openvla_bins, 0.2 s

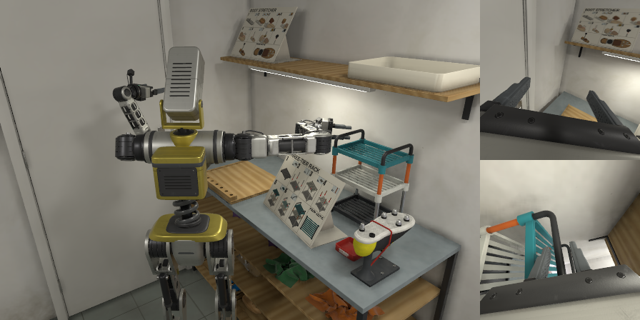R 492 -124 1652, 98 9 -17, 1 -90 -44, 38. L -410 -344 1737, 47 -29 84, 88 22 -42, 110. Base. Camera 914, -3 -92 -38

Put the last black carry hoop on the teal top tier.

113 125 132 128 126 127 87 128 128 128 128 128 128 255 128 128 128
